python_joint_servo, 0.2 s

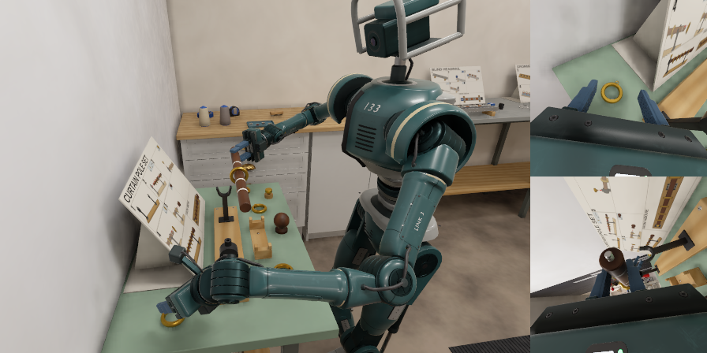R joints 9 68 -28 128 -135 5 112, 463 -170 202, 72 69 -9, -13 0 -99, 27. L joints 37 34 -13 71 -107 69 -50, 625 295 79, 52 -56 -64, -73 -68 0, 72. Torso joints 477. Base. Camera 518 833 605, -14 -89 -43, -99 16 -1
right.servo_j([0.164, 1.185, -0.496, 2.227, -2.362, 0.091, 1.960])
right.gripper.move(0.027)
left.servo_j([0.638, 0.591, -0.222, 1.241, -1.864, 1.212, -0.866])
left.gripper.move(0.072)
torso.move(0.477)
base.move(0.000, 0.000, 0.000)

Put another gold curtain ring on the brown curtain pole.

right.servo_j([0.162, 1.182, -0.496, 2.225, -2.360, 0.084, 1.962])
right.gripper.move(0.000)
left.servo_j([0.646, 0.569, -0.235, 1.192, -1.868, 1.186, -0.900])
